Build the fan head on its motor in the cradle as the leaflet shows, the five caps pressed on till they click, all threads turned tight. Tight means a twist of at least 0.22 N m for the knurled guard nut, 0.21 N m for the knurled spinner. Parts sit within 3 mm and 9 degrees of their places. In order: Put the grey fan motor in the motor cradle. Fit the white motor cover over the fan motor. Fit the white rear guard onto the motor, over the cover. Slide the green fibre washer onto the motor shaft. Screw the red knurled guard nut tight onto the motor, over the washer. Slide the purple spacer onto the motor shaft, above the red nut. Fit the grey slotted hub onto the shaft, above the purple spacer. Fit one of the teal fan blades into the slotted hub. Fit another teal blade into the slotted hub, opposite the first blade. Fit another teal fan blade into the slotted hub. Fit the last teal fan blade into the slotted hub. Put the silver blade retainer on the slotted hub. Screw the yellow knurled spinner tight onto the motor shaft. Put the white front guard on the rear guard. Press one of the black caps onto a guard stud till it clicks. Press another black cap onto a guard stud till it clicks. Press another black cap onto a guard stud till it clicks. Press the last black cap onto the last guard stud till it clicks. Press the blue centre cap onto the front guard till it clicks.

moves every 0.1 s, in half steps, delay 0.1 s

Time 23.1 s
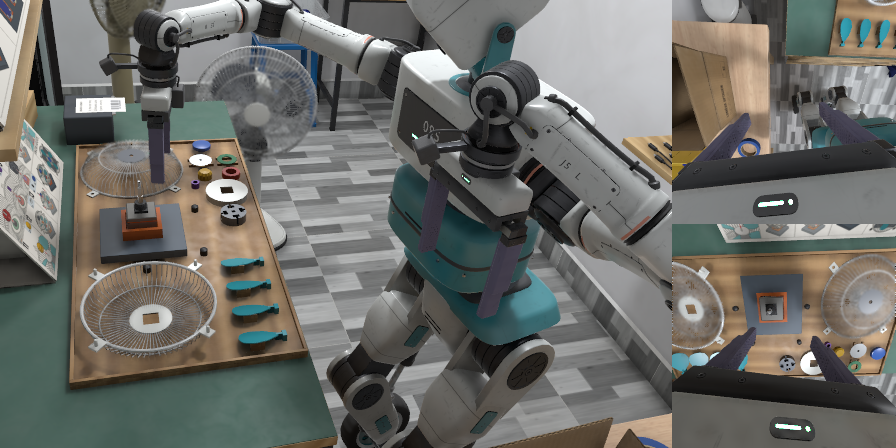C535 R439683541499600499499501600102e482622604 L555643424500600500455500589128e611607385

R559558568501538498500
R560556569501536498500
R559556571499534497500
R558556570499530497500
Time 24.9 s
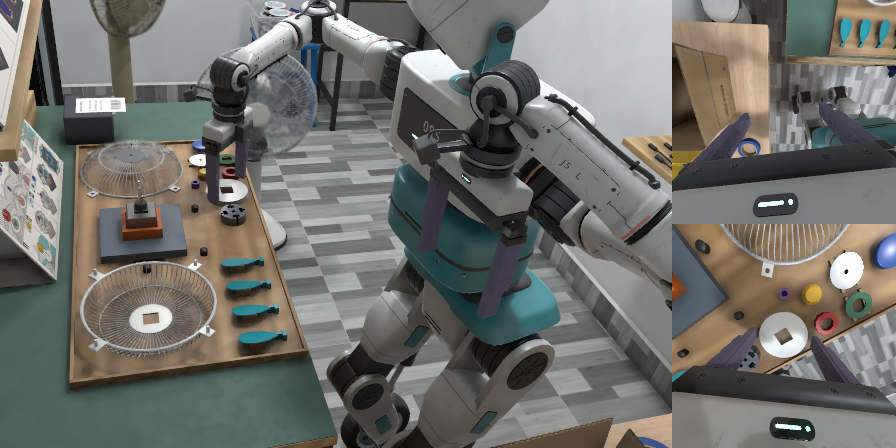C535 R462712569500600500541500591102e505633630 L555643424500600500455500589128e611607385

R500516500500500500500
R500508500
hold
hold
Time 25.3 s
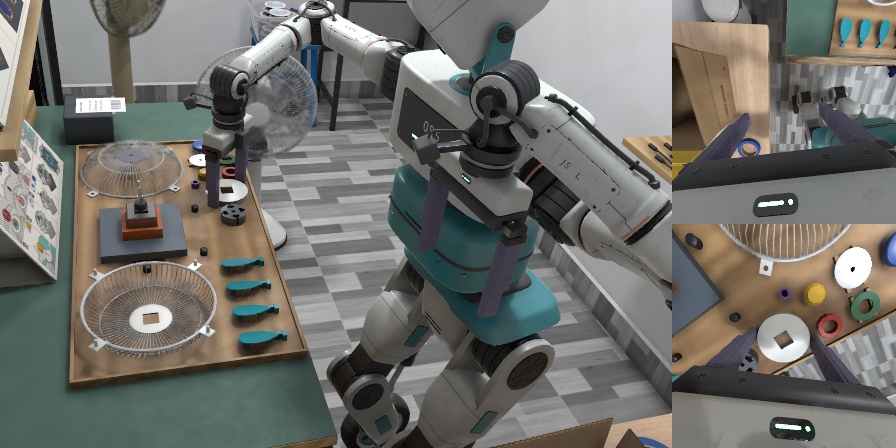C535 R462714569500600500541500591102e505633630 L555643424500600500455500589128e611607385

R500500500500500500460
R500500500500500500460
R500500500500500500460
hold
R500500500500500500460
R500500500500500500490
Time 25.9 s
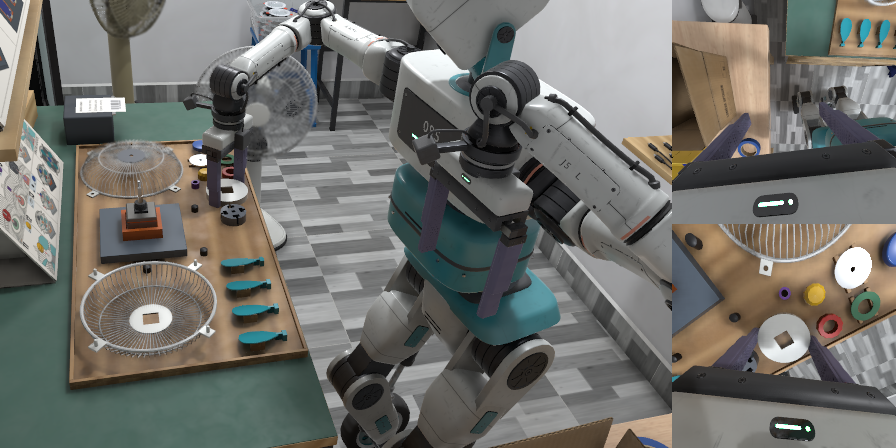C535 R462714569500600500541500591091e505633630 L555643424500600500455500589128e611607385

R500500500500500500490
R500500500500500500490
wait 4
R500472500
R499444497
R492422490
R484412480
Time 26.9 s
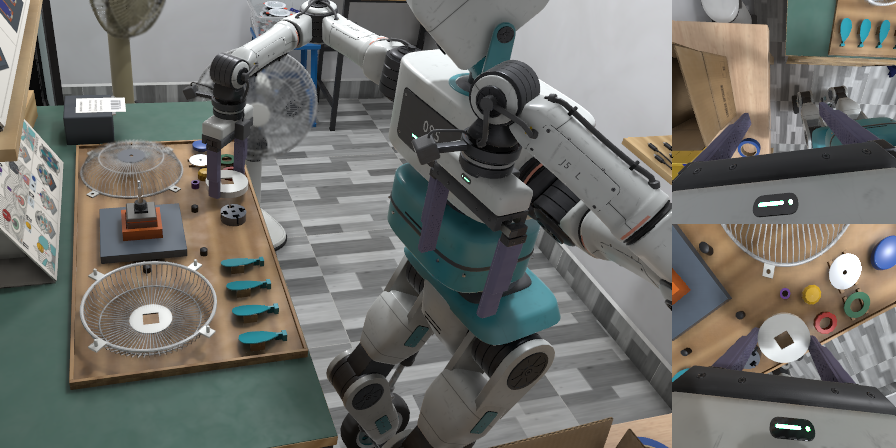C535 R462704568499600500541500591091e505632630 L555643424500600500455500589128e611607385

R470416465e463474469
R458428450e446466454
R449442439
R441454432
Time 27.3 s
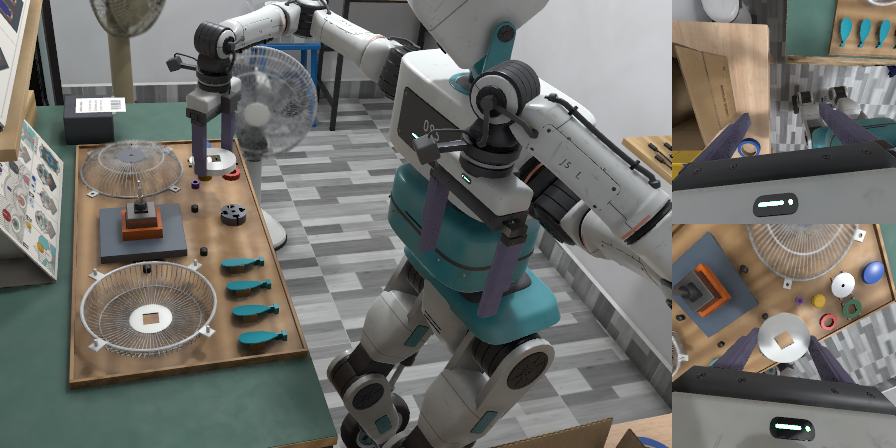C535 R453688558500600500541500591091e494626621 L555643424500600500455500589128e611607385

R439460428
R439462428
R439462428
R438462425
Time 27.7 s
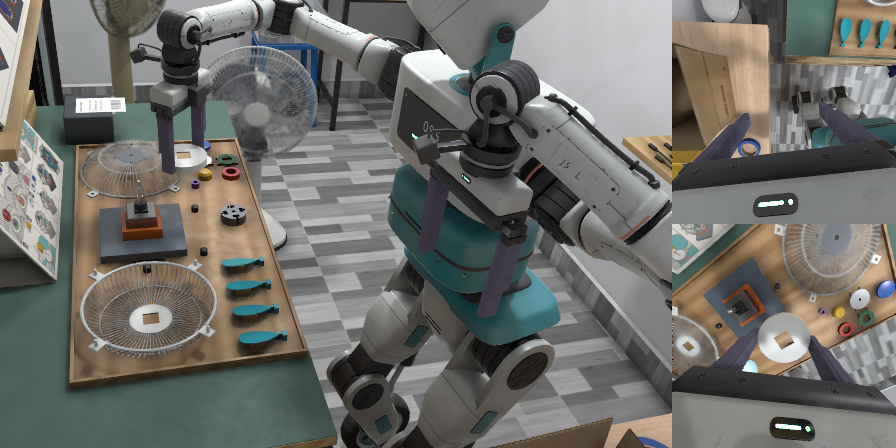C535 R440679542501600500541499591091e482620604 L555643424500600500455500589128e611607385

R439464428e465472414
R443470433
R453496447
R467526462
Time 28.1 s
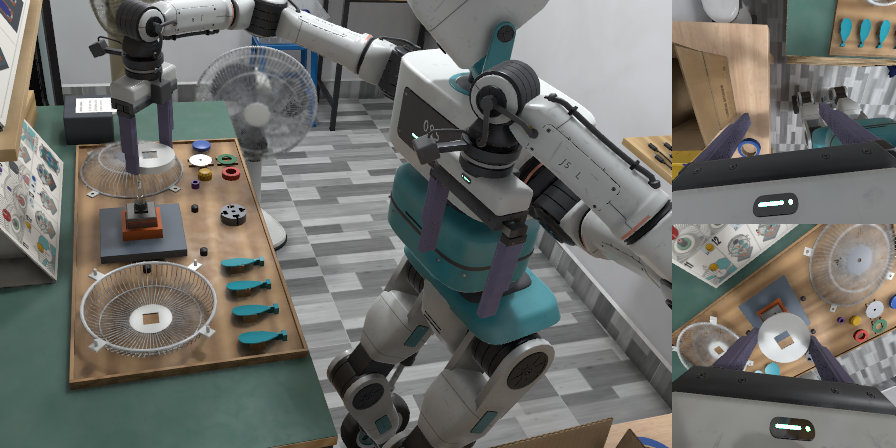C535 R429673528501600500541499591091e475616585 L555643424500600500455500589128e612607385

R482542484
R493540496
R499526502
R500512500
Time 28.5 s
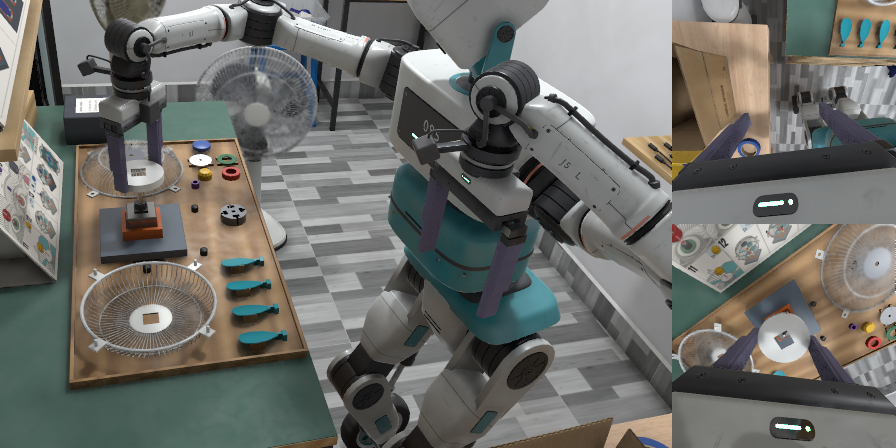C535 R426681526500600500541500591091e474619583 L555643424500600500455500589128e612607385

R500504500
hold
hold
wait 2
R500528500
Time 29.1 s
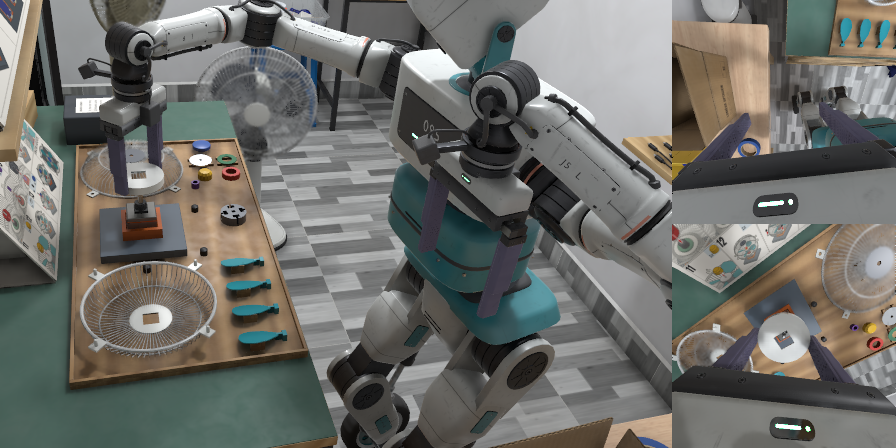C535 R426682526500600500541500591091e474620583 L555643424500600500455500589128e612607385

R500556500
R499566502500498500500
R500558500
R502544501
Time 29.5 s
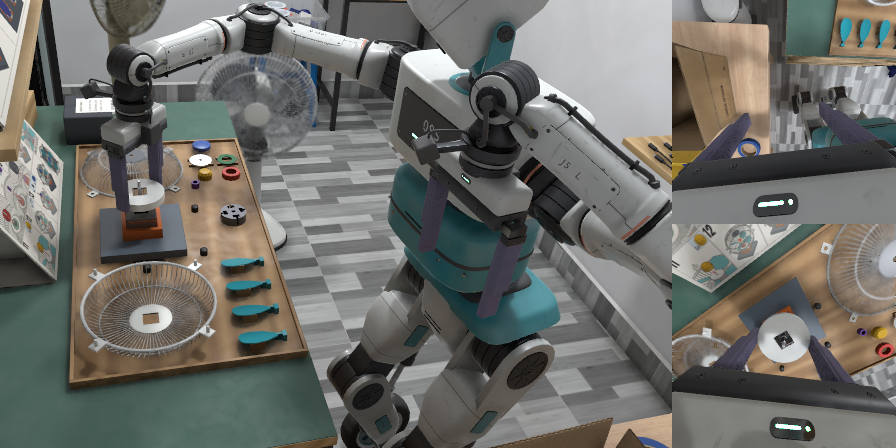C535 R426694526500600500540500592091e474625584 L555643424500600500455500589128e612607385

R500530500
R500524500
R500520500
R500514500
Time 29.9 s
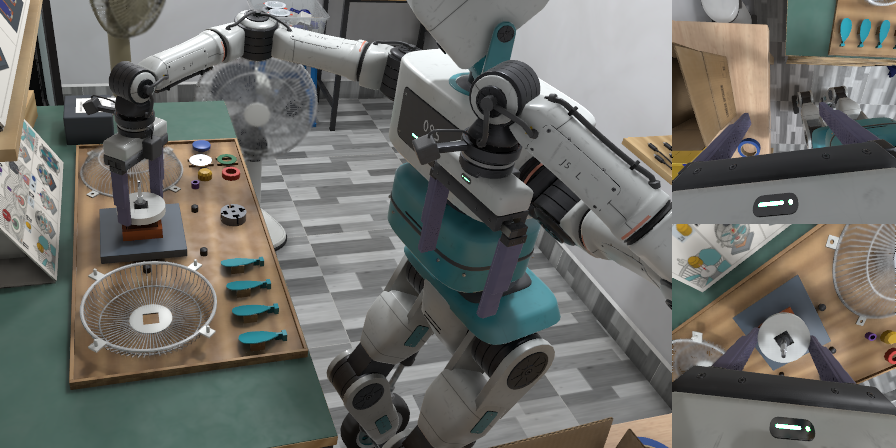C535 R426700526500600500540500592091e473627584 L555643424500600500455500589128e612607385

hold
R500502500
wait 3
R500500500500500500511
hold
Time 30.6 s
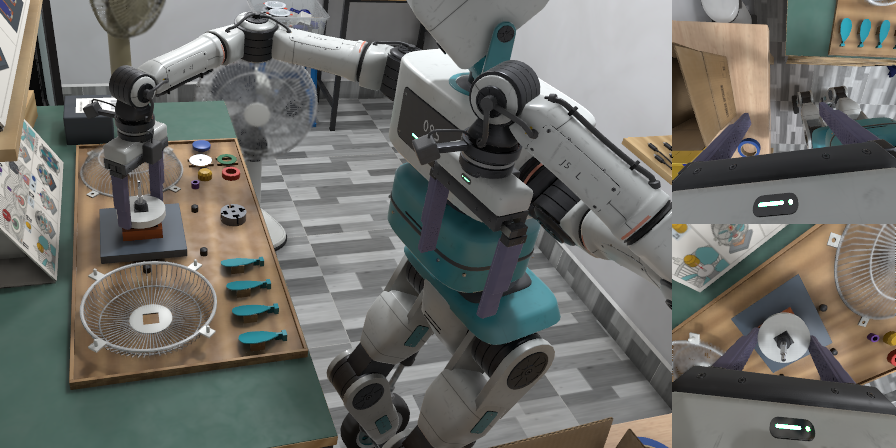C535 R426701526500600500540500592091e473628584 L555643424500600500455500589128e612607385

hold
hold
R500486500
R500460500
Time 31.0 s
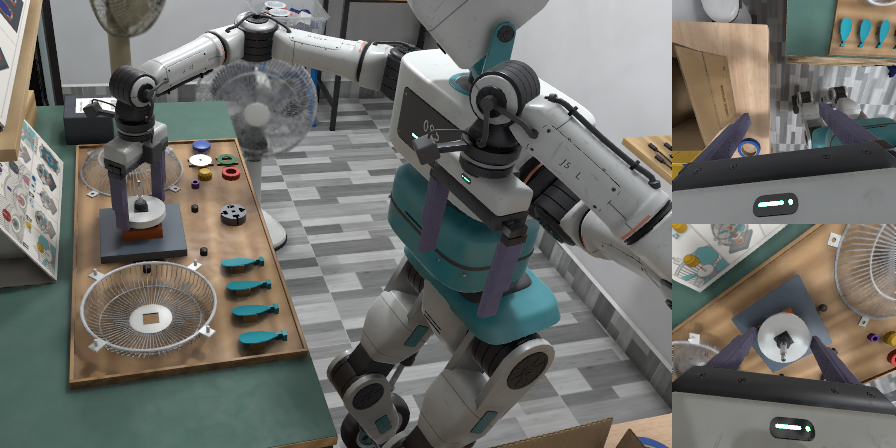C535 R426700526500600500540500592102e473627584 L555643424500600500455500589128e612607385

R500432500
R502412501e504458498
R501404498
R503406495498498499500
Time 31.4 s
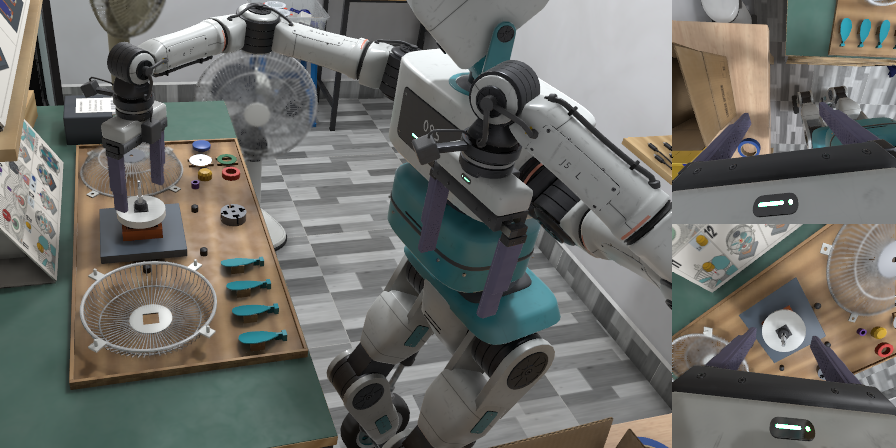C535 R426682526499600500540500592102e474620584 L555643424500600500455500589128e612607385

R512432481497494501460
R526468462494490501460
R540502445491484504460
R548526431488480504500
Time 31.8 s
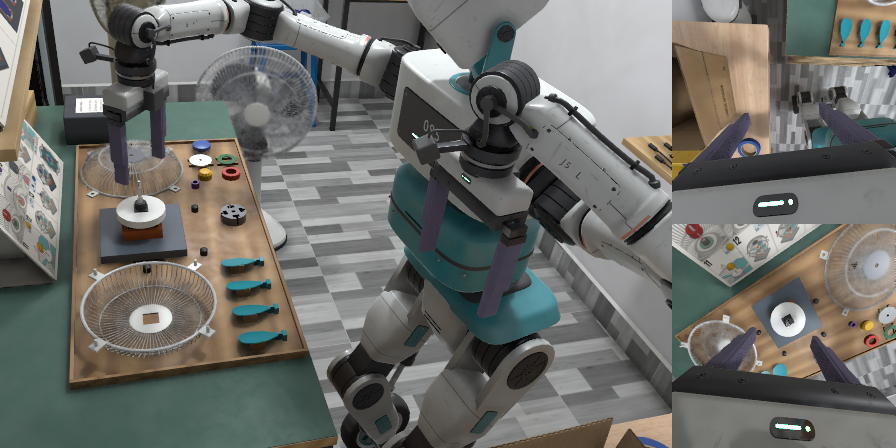C535 R430673520499600497535504594096e475617583 L555643424500600500455500589128e612607385

R553544427486478503460
R549554427485476502467
R540562433485476502500
R531574444485478502500e494532494
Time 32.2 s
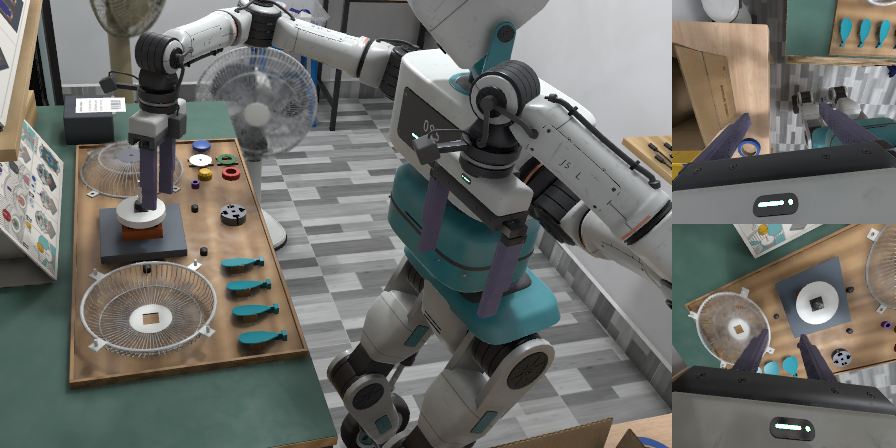C535 R442685503497599485516515598030e473622582 L555643424500600500455500589128e612607385

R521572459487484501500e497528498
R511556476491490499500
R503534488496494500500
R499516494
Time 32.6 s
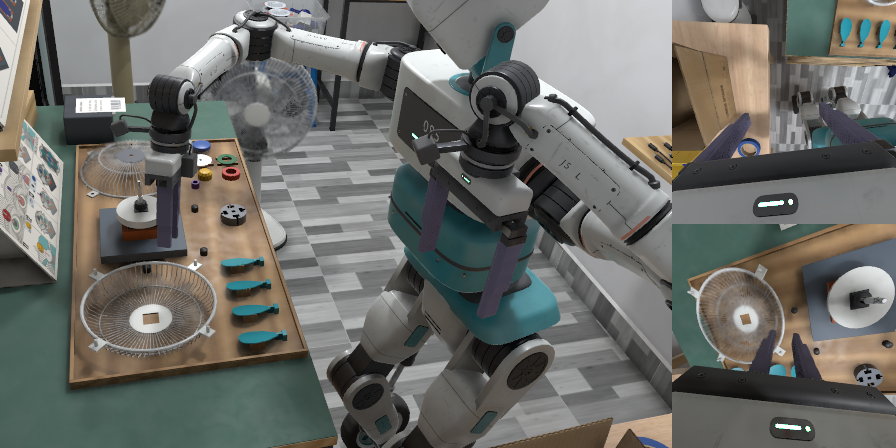C535 R445697497499598479507521597030e473628581 L555643424500600500455500589128e611607385

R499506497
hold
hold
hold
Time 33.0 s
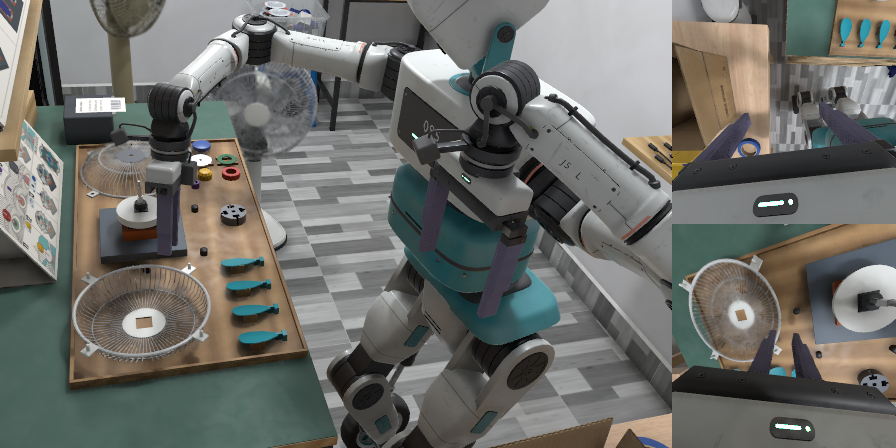C535 R445698496499598478507522597030e473628581 L555643424500600500455500589128e611607385

hold
hold
R490500489
R482500477
R481500474
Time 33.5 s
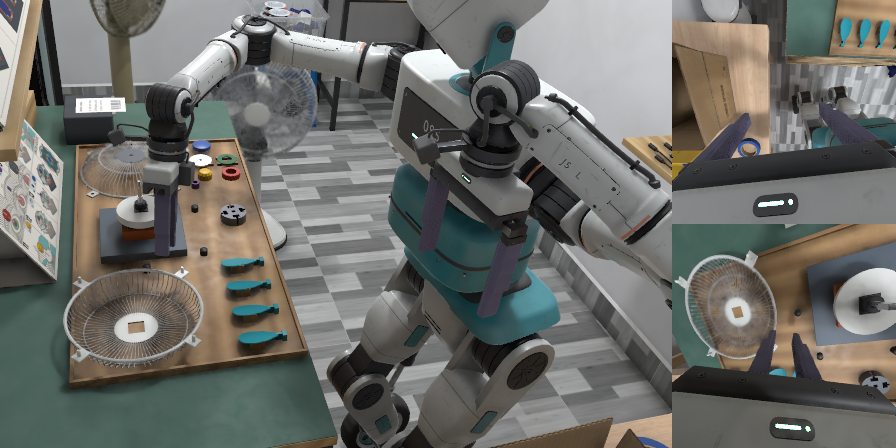C535 R443698494499598478507522597030e472628578 L555643424500600500455500589128e611607385

R484500480
R490500489
hold
R498502499
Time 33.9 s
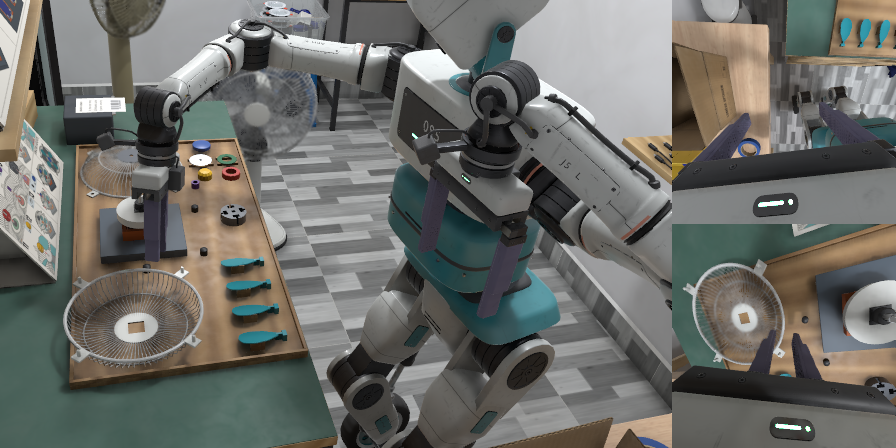C535 R440698491499598478507522597030e472628574 L555643424500600500455500589128e611607385

hold
R500500500
hold
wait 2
R499516494499498502500
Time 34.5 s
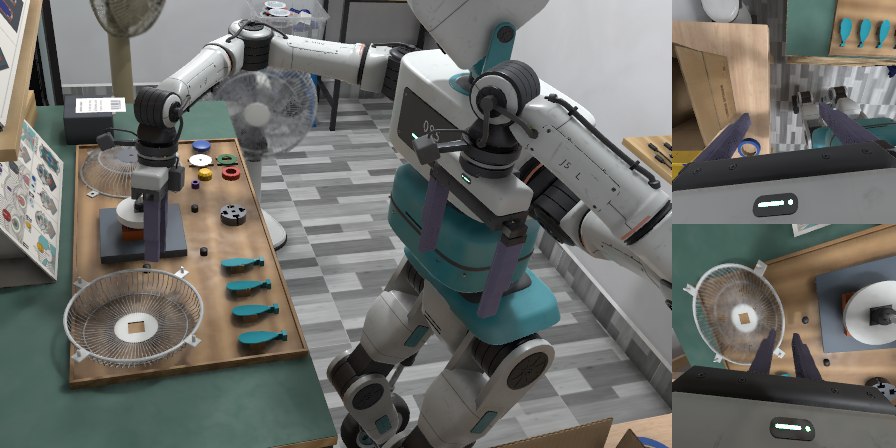C535 R440698491499598478507522597030e472628574 L555643424500600500455500589128e611607385

R496532488
R496540488
R498538489
R500532493
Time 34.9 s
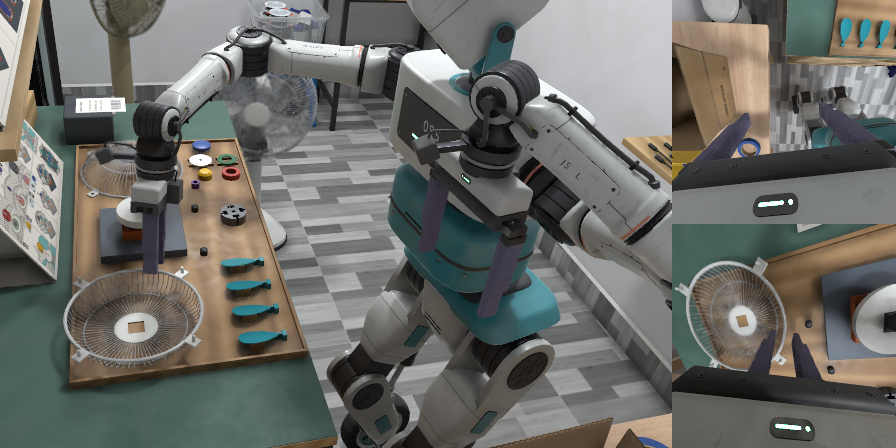C535 R440706488498598478506522597030e471632572 L555643424500600500455500589128e611607385

R500522496
R499512497
R499506497
hold
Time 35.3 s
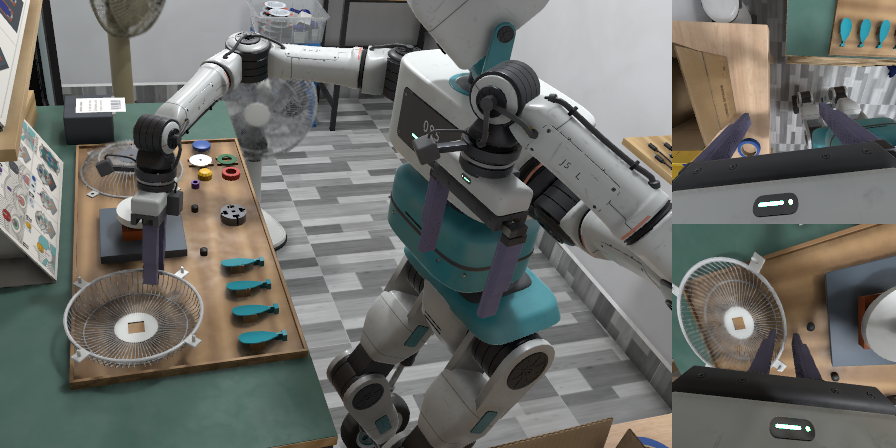C535 R440709488498598478506522597030e471634571 L555643424500600500455500589128e611607385

hold
R500500500498500499470
hold
R499500502500500500500
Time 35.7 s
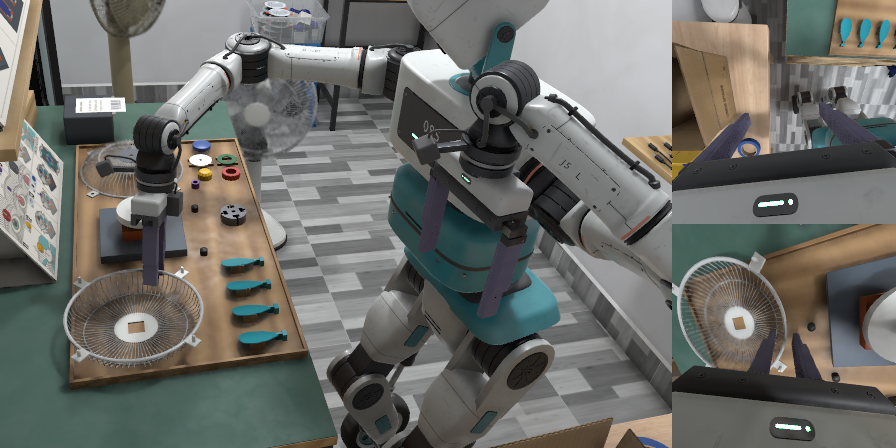C535 R440709488499597477506523597020e471634571 L555643424500600500455500589128e611607385

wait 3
R500500500
hold
hold
R500472500
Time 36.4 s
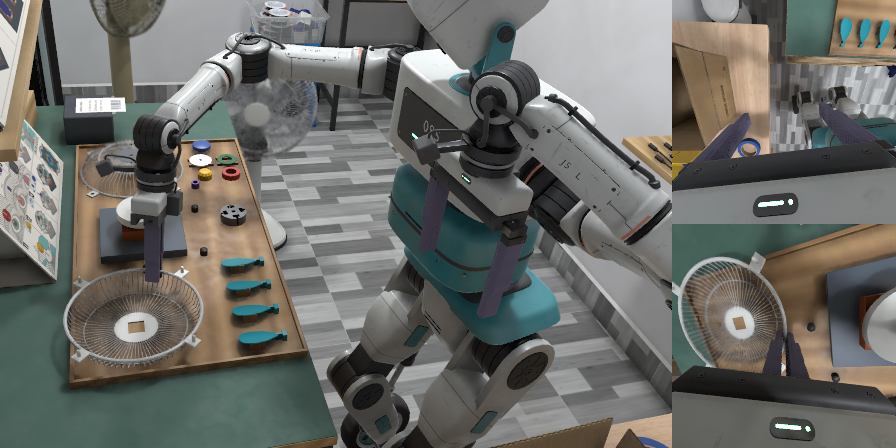C535 R440709488499597477506523597007e471634571 L555643424500600500455500589128e611607385

R500440504
R497414512
R496408528
R491414551
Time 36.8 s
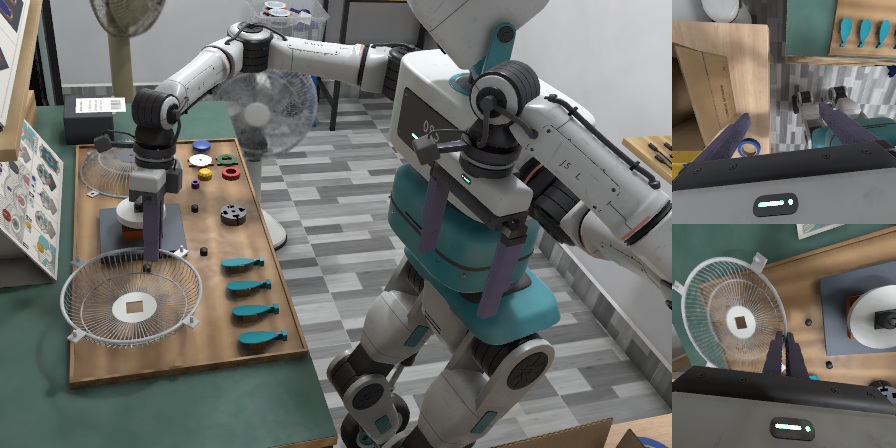C535 R439690492498597478506522597007e472627574 L555643424500600500455500589128e611607385

R487430572
R483448586e516478567
R482460595e522482573
R482464600
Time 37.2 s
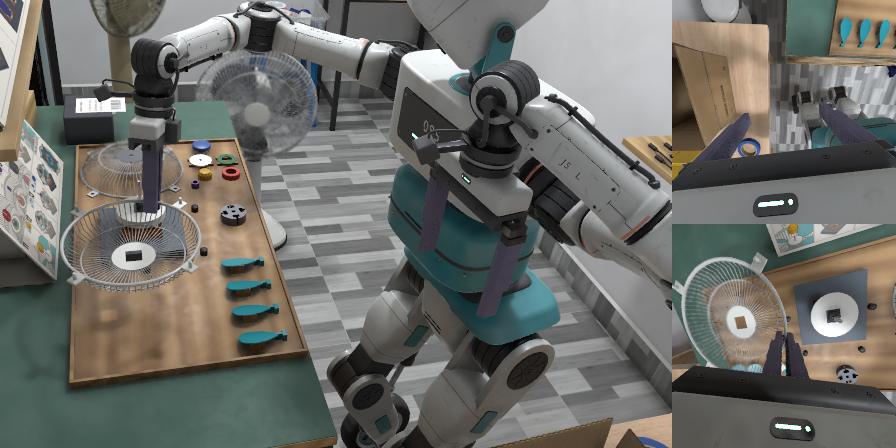C535 R435680512498597477506523597007e475622589 L555643424500600500455500589128e611607385

R482464600
R482464600498500499500
R482464600
R482464600
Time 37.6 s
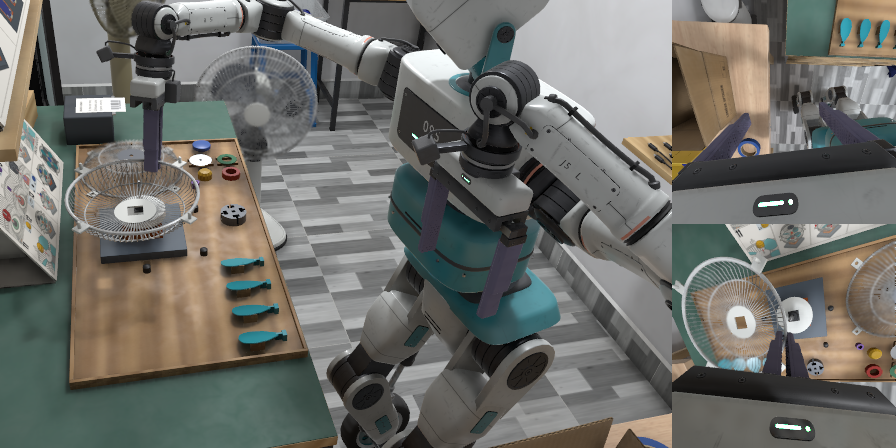C535 R431672534499597476505524597007e481622602 L555643424500600500455500589128e612607385

R481466597
R485480587
R487504572
R491542544
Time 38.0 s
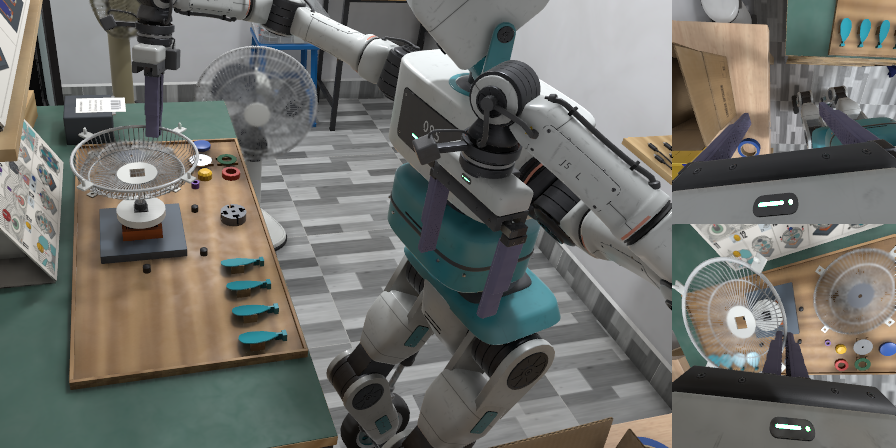C535 R428670551499597476506524597007e486623611 L555643424500600500455500589128e612607385

R495576518
R500574504e507516512
R500552500e506508509
R500526500
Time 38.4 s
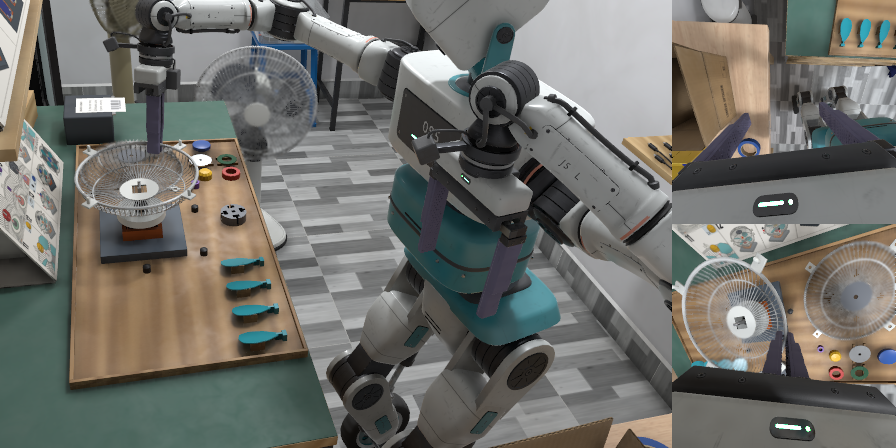C535 R428683552499597477506523597007e488626613 L555643424500600500455500589128e611607385

R500512500
hold
hold
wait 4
R502510497493498503500
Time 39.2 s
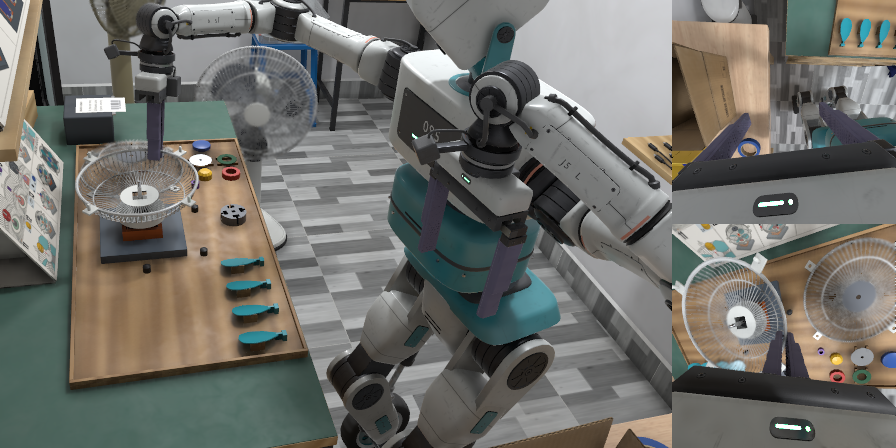C535 R428685552499597477506523597007e488627614 L555643424500600500455500589128e611607385

R502520497491498504500
R501524498
R500522500
R501520498500498500500
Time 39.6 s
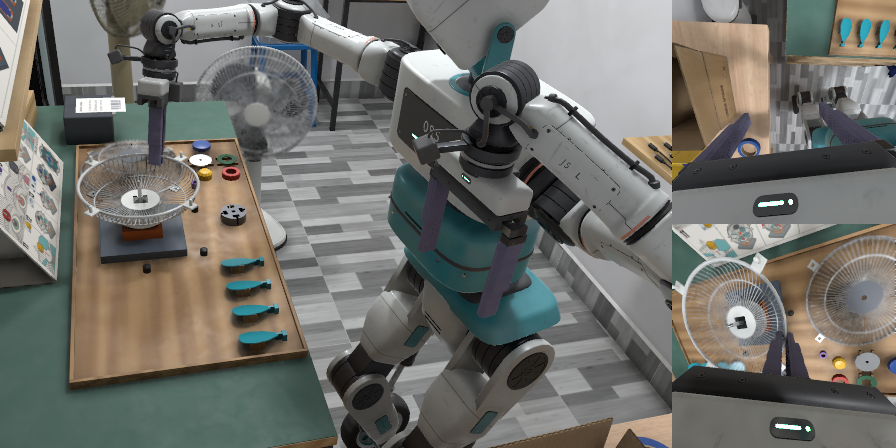C535 R428689552497596473505527596007e489629616 L555643424500600500455500589128e611607385

R500518500
R500510500
R500504500
hold
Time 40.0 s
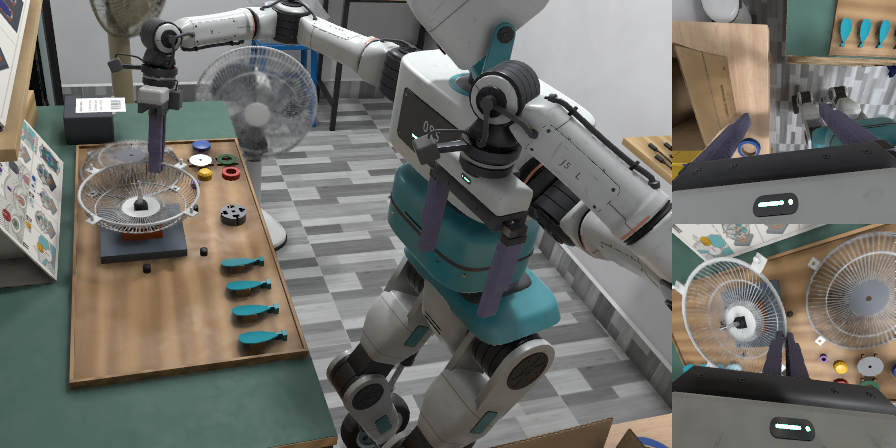C535 R428692552497596473504527596007e489629616 L555643424500600500455500589128e611607385

hold
hold
R500500500500500500523
hold
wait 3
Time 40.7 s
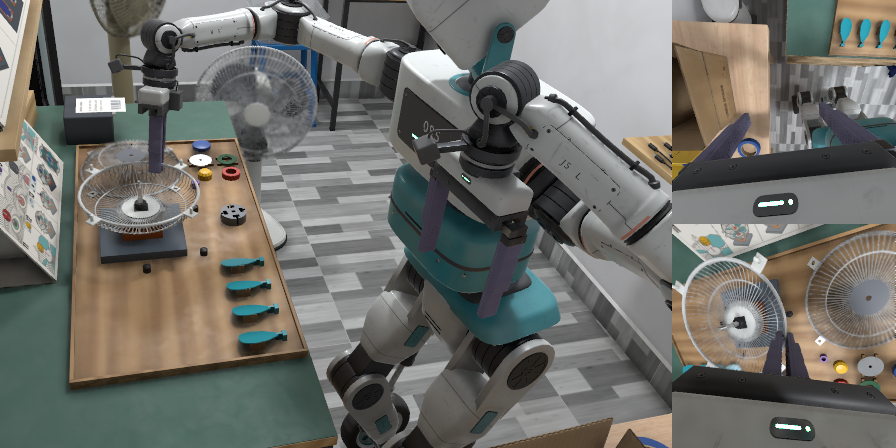C535 R428692552497596473504527596017e489629616 L555643424500600500455500589128e611607385

hold
R501486503
R502460511
R503434521
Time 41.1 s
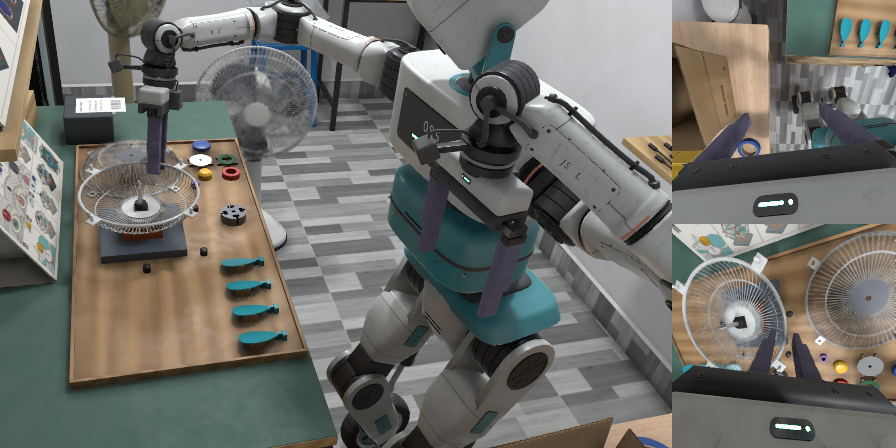C535 R428690552498596473504527596030e490629616 L555643424500600500455500589128e611607385

R505422529503502499500
R515442543506504499524
R529486559507504500500
R540524571508506498500
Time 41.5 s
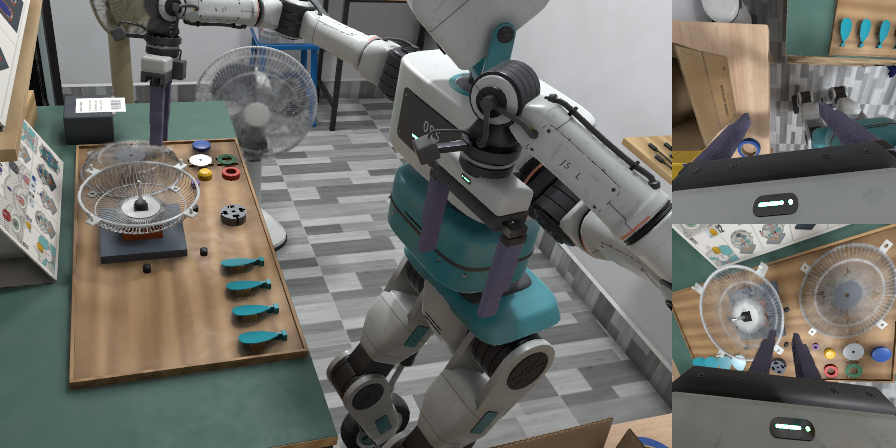C535 R432677562497597476506524597030e494627621 L555643424500600500455500589128e611607385

R547546579511508498500
R550554582514508497500
R550556582517510496500
R550556582517510496500
